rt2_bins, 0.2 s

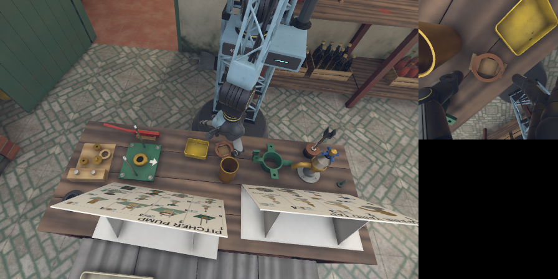R 546 10 70, 1 -1 -100, -65 -76 0, 92, tips 0 -59 175, 30 125 157, 0 56 178, -30 125 157. Base. Camera 964 27 780, -50 -10 -86, -27 96 5

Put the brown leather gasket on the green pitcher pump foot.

0 128 128 117 129 129 128 105 128 129 128 128 128 128 128 127 128 128 128 128 128 128 128
